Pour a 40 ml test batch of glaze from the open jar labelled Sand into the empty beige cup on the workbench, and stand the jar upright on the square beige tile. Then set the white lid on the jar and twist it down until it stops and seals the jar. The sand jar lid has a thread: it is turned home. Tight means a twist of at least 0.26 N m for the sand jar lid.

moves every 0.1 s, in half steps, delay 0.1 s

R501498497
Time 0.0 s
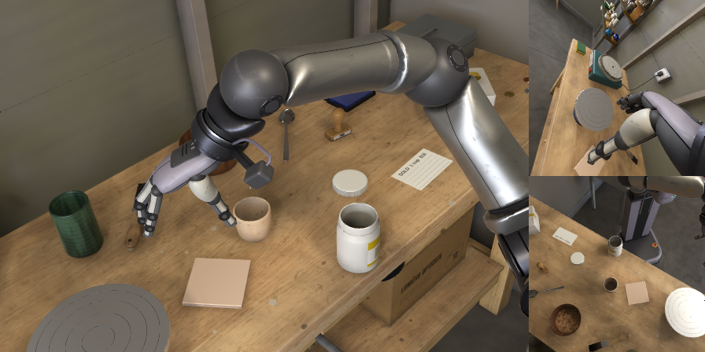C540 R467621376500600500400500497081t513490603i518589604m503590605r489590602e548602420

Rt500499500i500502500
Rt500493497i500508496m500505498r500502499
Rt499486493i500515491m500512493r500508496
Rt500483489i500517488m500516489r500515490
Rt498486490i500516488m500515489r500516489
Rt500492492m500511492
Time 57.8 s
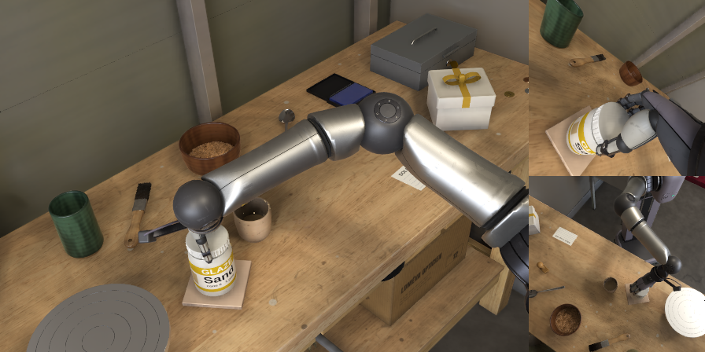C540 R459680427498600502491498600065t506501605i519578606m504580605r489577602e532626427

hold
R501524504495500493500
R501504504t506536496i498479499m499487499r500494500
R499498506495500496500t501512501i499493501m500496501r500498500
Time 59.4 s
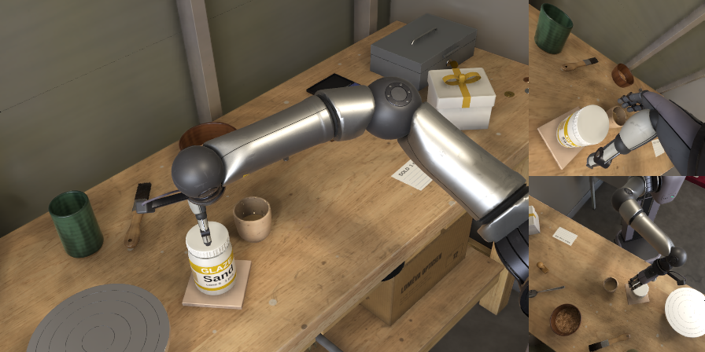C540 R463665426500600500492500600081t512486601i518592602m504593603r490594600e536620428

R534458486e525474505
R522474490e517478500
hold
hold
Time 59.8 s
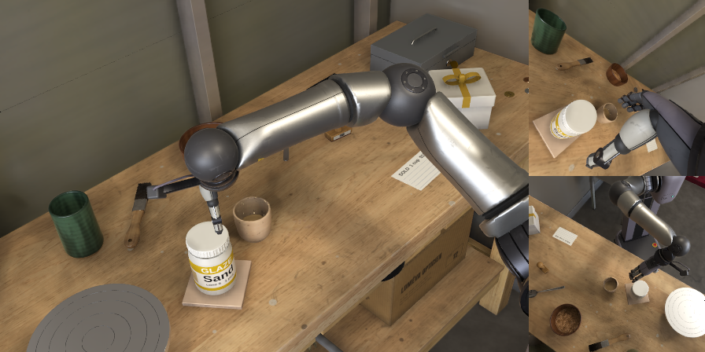C540 R468658424500600500492500600081t512486601i518593602m504593603r490594600e541615429

hold
hold
hold
hold
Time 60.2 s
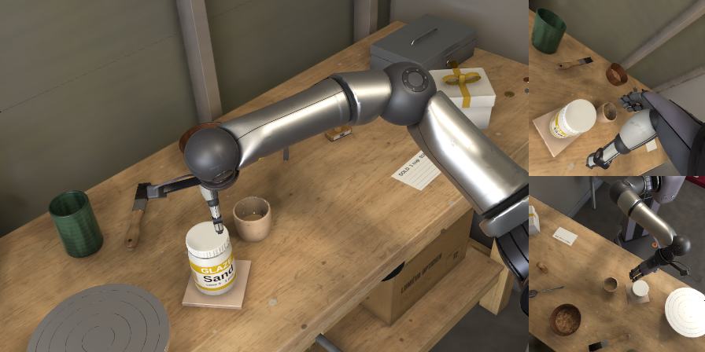C540 R468658424500600500492500600081t512486601i518593602m504593603r490594600e541615429

hold
hold
hold
hold
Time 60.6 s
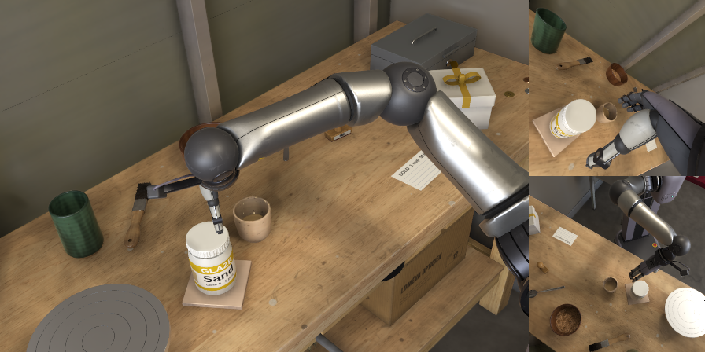C540 R468658424500600500492500600081t512486601i518593602m504593603r490594600e541615429

hold
hold
hold
hold
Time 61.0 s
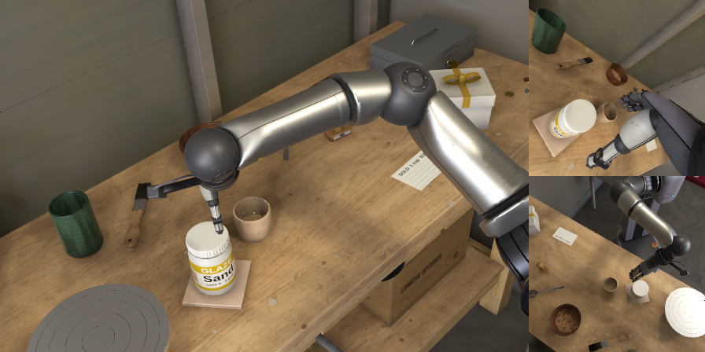C540 R468658424500600500492500600081t512486601i518593602m504593603r490594600e541615429

hold
hold
hold
hold
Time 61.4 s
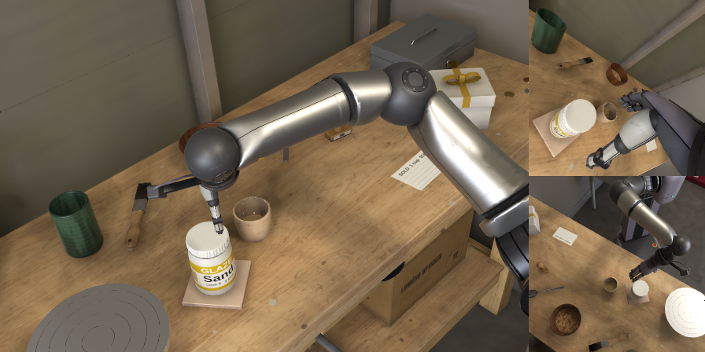C540 R468658424500600500492500600081t512486601i518593602m504593603r490594600e541615429

done
